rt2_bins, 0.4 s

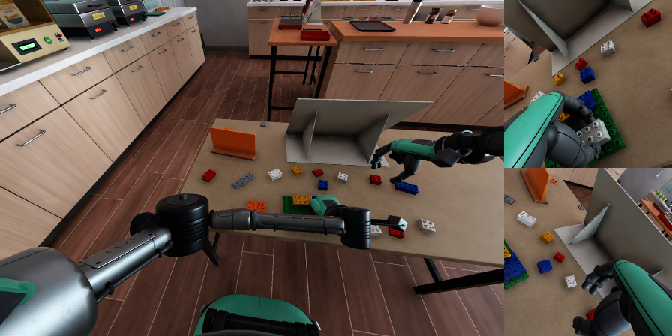R 509 -325 879, 0 1 -100, 89 45 1, 42, tips 15 18 124, 24 75 125, 6 75 125, -10 40 66, -22 39 60. L 409 -175 745, 0 -3 -100, -100 -9 0, 25, tips 15 -26 124, 24 -66 125, 7 -67 124, -10 -43 56, -22 -42 51. Base. Head 7 40. Camera 148 11 1265, 65 9 -75, 12 -99 -2

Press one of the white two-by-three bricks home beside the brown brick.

0 128 128 128 128 128 128 144 128 128 128 128 128 128 128 128 128 128 128 128 128 128 128 128 128 139 128 128 128 189 125 159 141 130 111 134 129 113 134 128 128 128 128 128 128 128 128 128 128 128
